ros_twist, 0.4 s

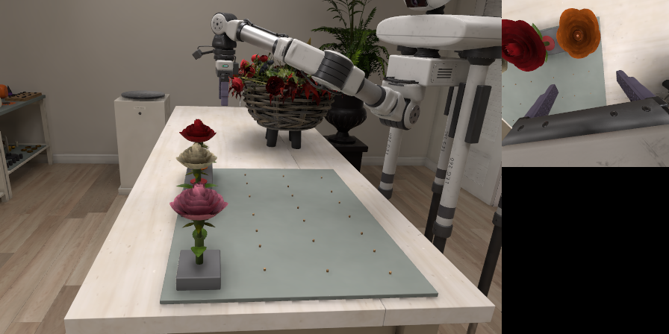R 799 -153 1176, 1 0 -100, -17 -99 0, 110. Base. Camera 1086 1049 1381, -29 -90 -33, -95 30 4

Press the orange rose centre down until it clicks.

twist: {linear: {x: -0.007, y: 0.002, z: 0.001}, angular: {x: 0.00, y: 0.00, z: 0.00}}
gripper: {position: 0.110}
cmd_vel: {linear: {x: 0.000, y: 0.000}, angular: {z: 0.000}}
